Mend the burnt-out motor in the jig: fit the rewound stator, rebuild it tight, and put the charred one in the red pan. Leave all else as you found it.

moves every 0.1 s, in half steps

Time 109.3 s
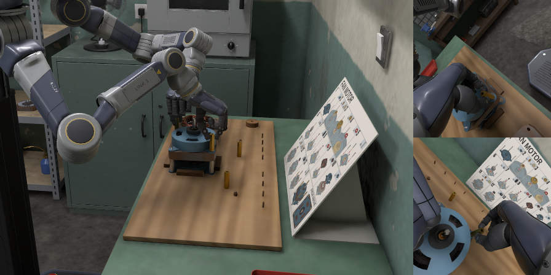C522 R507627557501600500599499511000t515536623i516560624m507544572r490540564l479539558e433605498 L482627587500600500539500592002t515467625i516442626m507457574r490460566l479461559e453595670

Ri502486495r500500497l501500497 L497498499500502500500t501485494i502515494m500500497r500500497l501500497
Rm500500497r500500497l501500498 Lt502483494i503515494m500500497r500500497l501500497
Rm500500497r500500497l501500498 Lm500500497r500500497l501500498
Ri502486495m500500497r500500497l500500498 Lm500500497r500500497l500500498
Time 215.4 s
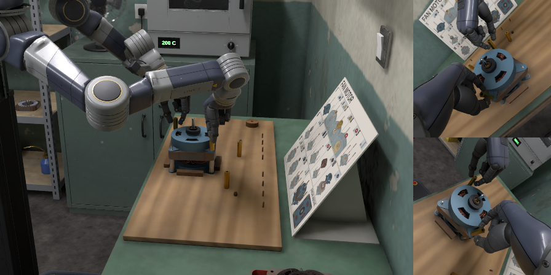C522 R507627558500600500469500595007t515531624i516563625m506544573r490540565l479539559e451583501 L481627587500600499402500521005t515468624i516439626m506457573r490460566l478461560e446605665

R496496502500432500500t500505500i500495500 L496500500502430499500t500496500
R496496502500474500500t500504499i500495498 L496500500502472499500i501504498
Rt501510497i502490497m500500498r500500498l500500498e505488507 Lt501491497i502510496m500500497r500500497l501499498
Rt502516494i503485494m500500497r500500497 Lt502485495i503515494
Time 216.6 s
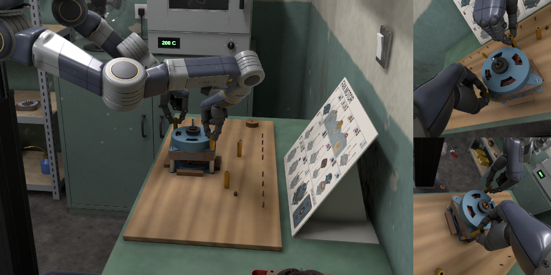C522 R507627558500600500441500581000t515536624i517558625m506544565r490541558l479540553e457577510 L481627587500600500401500489000t515464624i517443625m507456566r490459558l479460554e448607656

Rt503516494m500501497l500501499 Lt502486495m500500497l500499498
R497498499499516498500 L498500501500516500500m500499498r499499499l500499498e500492520
R497500499497556499500r500501499l500501499 L498500501500558500500
R497500497500592500500 L496500500501592502500e470478591
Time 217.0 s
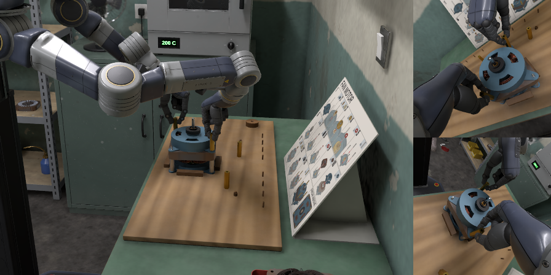C522 R508627558500600499458501591000t515536624i517558625m506545563r490542557l478541551e453581504 L481627587500600500400500509000t516465624i517443625m507455563r490458556l478458551e447606662

R497500497502606499500 L496500500500606500500
R497500497500608500500e433546431 L498500501500608500500
R497500497500604500500 L496502502500602500500
R496500500502598499500e447562488 L498502501498598501500
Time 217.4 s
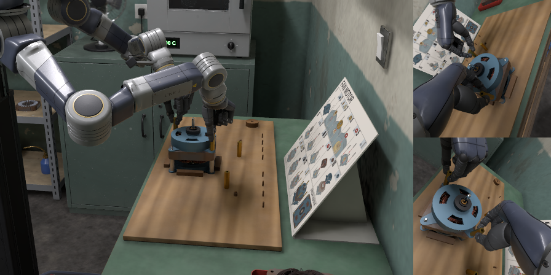C522 R507627558499600499535501594000t515537623i517558625m506545563r490542556l478541551e440591489 L481627587500600501436499577000t516464623i517443625m507455563r490458556l478458551e442597679

R497498499501596497500e454572515 L499500503498596501500
R497498499499596498500 L499500503498594501500
R497500499500600500500t504514495r500501499l500501500 L500500500498598501500
R497500499500602500500 L500500500500602500500i502515494r500499499
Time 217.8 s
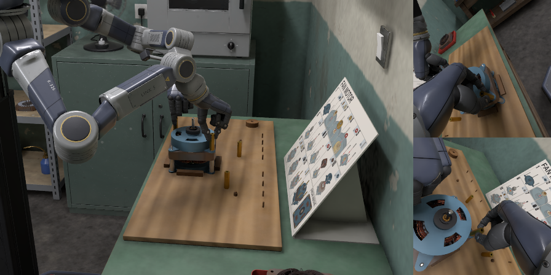C522 R507627558500600500589500546000t515537624i517558625m506545563r490542556l478541551e433602493 L481627587500600501504499600000t516464624i517443625m507455563r490458556l478458551e448589679

R497498499499576498500t501507498i500492498 L500500500500576500500t501493498i501507498r500499500
R497498499499534498500t499500500i500501500r500499501l500499500 L500500500498534501500t499500500i501500500r500501500
Rt499499500i500502500 L500500500500506500500t499502500i500498500r500501500
R497500499498498501500t499498500i500503500 Lt499503500i499498500
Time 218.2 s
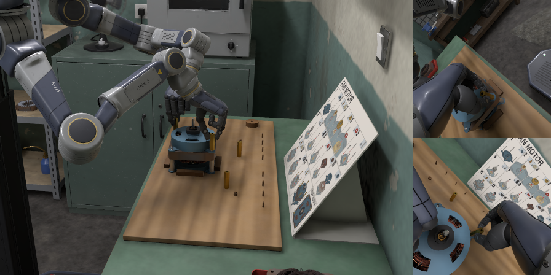C522 R507627558500600500599500513003t515535624i517560626m506545563r490542556l478541551e434605497 L481627587500600500537500593003t516466624i517441625m507455563r490458556l478458551e453587674

R497500499498470501500t500497500i500503500 L497500499500470500500i499498500
R498500501498428501500e493482464 L497500499500428500500e462512538
R497498499500406500500t500498500m500499503r500499502l501499502 L496498500500406500500i500498500m500500502r500500502l500501501e453524538
R497498499502402499500t500498500i499501500m500498507l501499503 L496498500499404498500t500501500i500498500m500500504r500501504e451546517
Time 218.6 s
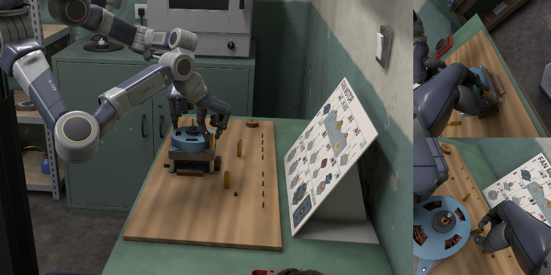C522 R507627558500600499583501555007t515532624i517563626m506545563r490541557l478541551e433601492 L481627587500600501493499600006t515468624i516439625m507455563r490459557l478459551e447591680

R500498500503402501500t500498500m500498507r500499506l501499506 L497498499499404498500t499502501i499498500m500500505r500499505l501502505
R500498500503402501500i499500500m500500505 L499498498500402500500m500503505r500501506l501501504
R500498500502400499500m500501503r500499503 L500500500500400500500t500501500m500502505l501502504
R499498503500396500500i499500500m500500502r500500502l500500502 L499500498500396500500m500500505r500501503l501501503
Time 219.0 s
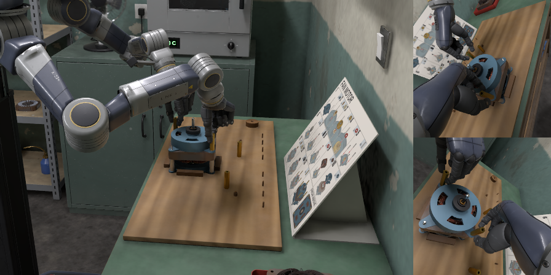C522 R507627558500600499533501594008t515531624i516564626m506543570r490540563l479539557e441593493 L481627587500600500434500576008t515470625i515437625m507457569r490459563l479460556e441600677

R499498503500392500500t500504501i500494500m500500504r500500503l500500502 L497498499500392500500t500494500i500505500m499499504r500500503l500500504
R498498501502392499500m500500503 L498498501502392499500t500496500
R496498502502404499500t500505500 L498500501502404499500t500496500i501505500
R498498501500442500500t500503499i500496499 L496500500502440499500t500497499i500503499e525504437
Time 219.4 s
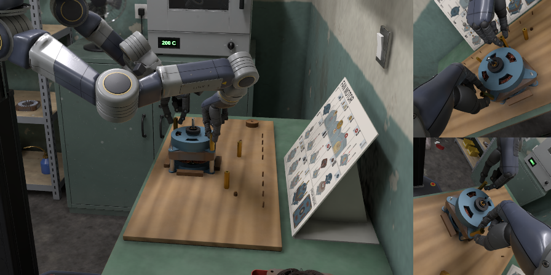C522 R507627558500600500447500585003t515534625i516560626m506543574r490540566l478539559e455581508 L481627587500600499400500498003t515467625i516441626m506457574r490460566l479461560e446608658

R497498499498478501500t501508496i502490496m500500498r500500498l501500499 L496500500504476500500t501491497i501508497m500500498r500500498l500500498
Rt501514495i502485494m500500497r500500497l501500497 L496500500503496501500t501486495i502514494m501500497r500500497l501500497
R497498499499512498500t501514495i502485494m500500497r500500497 L496500500502512499500t502485495i503515494r500500497
R497498499499552498500t502514495i503486494m500500497r500500497l500500497e472526447 L497500499502552499500t502484495i503515494m500500497r500500497l501499497
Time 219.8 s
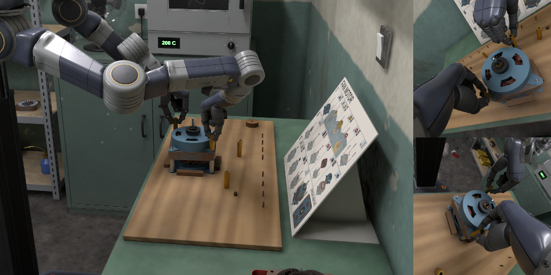C522 R507627558500600500442500582000t515535624i516557625m506544572r490540563l479539557e456580511 L481627587501600500400501491000t515465624i516443625m507456571r490460564l479461557e448607656

R497498497500590500500t502515495i503485494m500500497r500500497 L497500499501590502500t501485495m500500497r500500497
R497498497500608500500m500500497r500500497l500500498 L496500500501606502500m500500497r500500497l500500498e466472598
R497498497500610500500m500500497r500500497l501501498 L496500502500608500500m500500497r500500497l500500498
R497498497502606499500 L496500502498606501500
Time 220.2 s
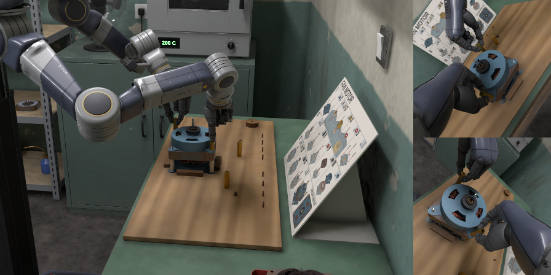C522 R507627558499600499513501599000t514536623i517558625m506544568r490540559l479540554e443591494 L481627587500600501421499561000t514464624i517443625m507456568r490460560l479460554e442602674

R497498497501602497500i502484494m500500497r500501498l500501498e443554479 L498500501498602501500t503485495m500500497r500499497l500499498
R497498497501602497500 L498500501498600501500
R497498497500602500500t504514495m500500497l500501498 L498498501498600501500m500500497l500499498
R497498497500602500500m500501498r499501499l500501499 L500498500500602500500m500499498r500499499
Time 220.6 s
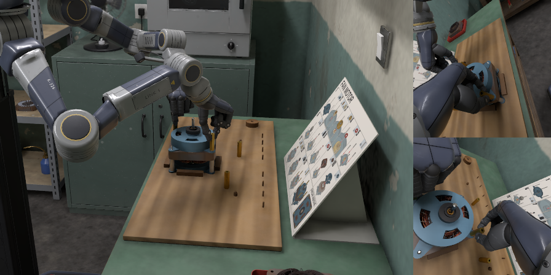C522 R507627558499600500578501562000t515537623i517559625m506544565r491541557l479541552e433601492 L481627587500600501485499599000t515464624i517443625m507456564r490459557l478459552e445592680

R497498499499604498500 L500500500500604500500
R497498499499578498500 L499498498498578501500
R497496499499536498500t502513495i502483493m500500499r500501499 L499498498498534501500r499499499l500499500
hold
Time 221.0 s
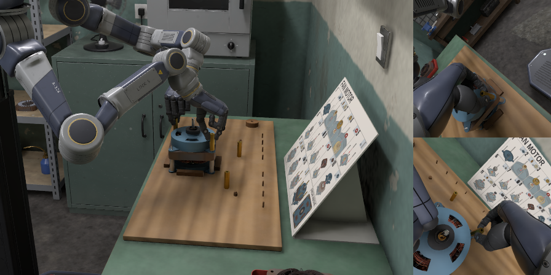C522 R507627558500600500599500513000t516536624i517558625m506545563r490542557l478542551e434605498 L481627587500600500538500592000t516464624i517443625m507455563r490458556l478458551e453588673

L497498499
Ri502484494r500501499 Lt501486495i501514495
Rt500506498i501492498 Lt501493498i501507498
R496498500500498500500t499500500i501500500r500499500 Lt500501500i501500500
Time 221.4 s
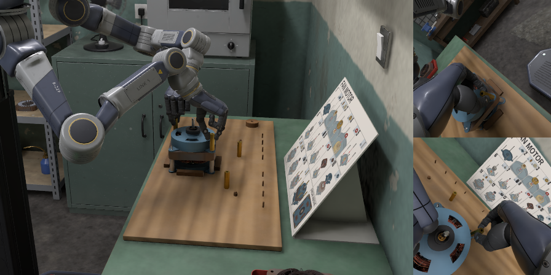C522 R507627558500600500599500512000t516536624i516558625m506545563r490543556l478542551e434605498 L481627587500600500538500592001t516464624i516442625m507455563r490457556l478458551e453588673

R497498499500496500500t500498500i500501500r500499500 L497500499500498500500t500502500i500499500
R497498499500496500500t500497500i500502499 L497500499500496500500t500503500i500497500
R497500499500470500500t500497500i500502499 L498500501500470500500
R498500501500430500500 L498500501502430499500e466512537
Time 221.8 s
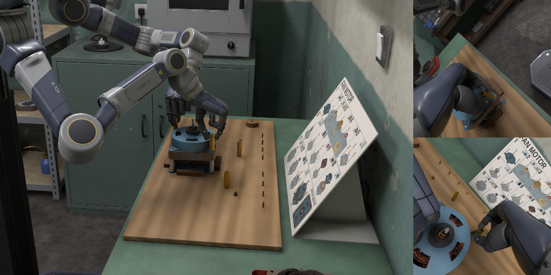C522 R507627558500600500597500523005t516533624i516561625m506545563r490542556l478542551e433605497 L481627587500600500528500596005t516468624i517440625m507455563r490457556l478458551e451589675

R498498501500406500500 L496500500500406500500t500502500i499499500m500501503r500501502l500501502e452526536
R497498499500400500500t500499500i500501500m500500503r500500503l500499501 L495498498498400501500i499498500m500500506r500501504l500501503e448548516
R499498498502398499500m500501503l500500502 L497498499500400500500i499498500l501502505
R500498500503400501500m500500503r500500503l500500502 L498498501500400500500i499498500m500500503r500501506l501501503
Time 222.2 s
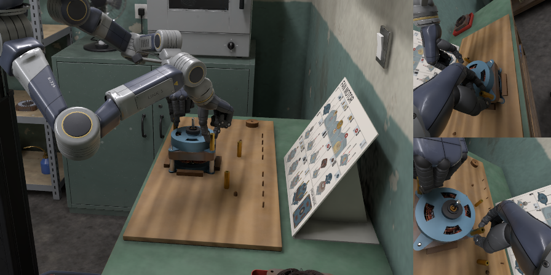C522 R507627558500600499556501583007t516532624i516563625m506545565r490542558l478541552e435598491 L481628587500600500457500590008t516470624i516437625m507456568r490459560l478459554e441597679

R500498500501398502500i499500500m500500502l500500502 L500498500500398500500m500500502l501502503
R498498501501394502500t499499500m500501503r500498503 L499500498502394499500m500500502r500501504l501501503
R499498503502392499500t499503501i500498501m500499508r500499507l501498506 L497500499502392499500t499496500i500504500m500501505r500500503l500501503
R499498503502394499500i500497501 L498498501502394499500l500500502
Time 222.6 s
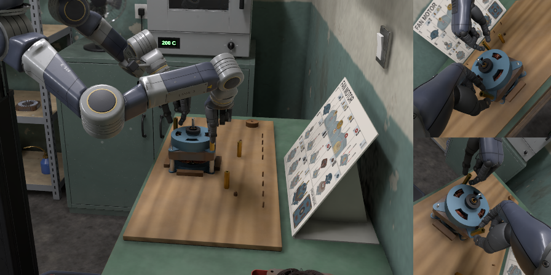C522 R507627558500600499480501598007t515532624i515563625m507545570r490540563l478540556e449588500 L481627587500600499405500532007t515469624i516437625m507456572r490460565l479461559e442606667

R496496502500408500500t499504500i500496500 L498500501502408499500i500505500
R496496502500446500500t500503499i500496499 L496500500502444499500t500499500i500501500
R497498499500480500500t501509497i502491497m500500499r500500498l500500499 Lt501495498i501505498m500499499r500500499l501500499
R497500499t501515495i502486495m500500497r500500497l500500497 Lt502487496i502512496m500500497r500500497l501500497
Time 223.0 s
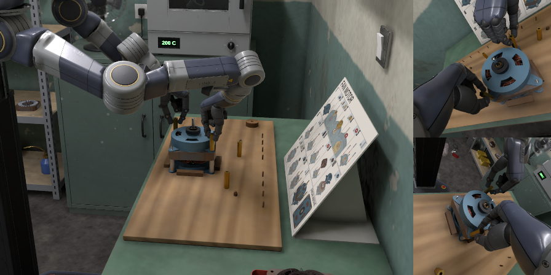C522 R507627558500600500439500580001t515535624i516559625m507544574r490540566l479539559e456580512 L481627587500600499401500488002t515466624i516441625m507457574r490460566l479461559e446609654

R497500499499516498500t502517494i503483494r500500497 L498500501503514501500t502483494i503516494m500500497e505492515
R497500499499558498500i503484494m500500497r500500497l501501497e471532443 L498500501503554501500m500500497r500500497l501500497
R497500497500592500500m500500497r500500497 L497500499500592500500t501485495m500500497r500500497
R497500497500606500500m500500497r500500497l501501498 L497500499500608500500m500500497l501499498e465472596
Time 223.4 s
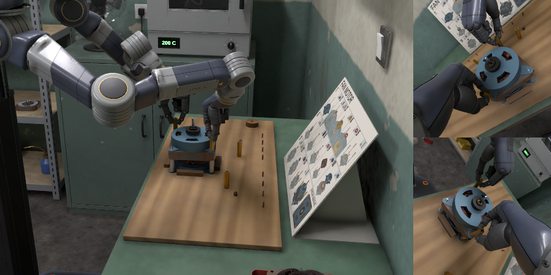C522 R507627558500600499474501596000t514536624i517558625m507544570r490540562l479540555e450586501 L481627587500600500403500526000t515464624i517443625m507456570r490460562l479461556e443607665

R497500499500610500500m500500497r500500497l500500498 L496500502500610500500m500500497r500500497l500500498
R497500499502606499500 L498500501500606500500t503485495m500500497l500500498
R497500499502602499500t504515495m500500497r500501497l500500498e446552480 L498500501498602501500m500500497r500499497l500500498
R497500497500600500500e458552503 L498500501498600501500
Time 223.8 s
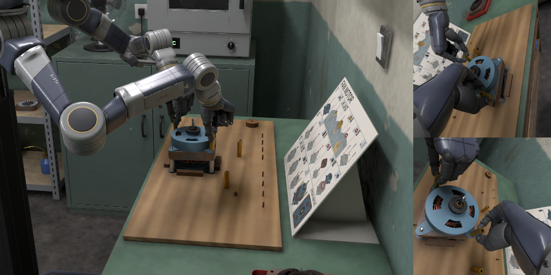C522 R507627558500600500551501586000t513537624i517558625m507544566r490541559l479540553e436598492 L481627587500600501451499587000t515464624i517443625m507456566r490460559l479461553e442597679

R497500497499602498500t505515495m500500497l500501498 L498500501498600501500m500500497r500499498l500499499
R497500499499604498500m500501498r499501499 L500500500498602501500
R497498499499602498500t504513496i501486495 L500500500498602501500t502487496i502513495m500499499r500499499l500499499
R497498499499572498500t501506498i500494498r500501500 L497498499498572501500t500494498i500506498
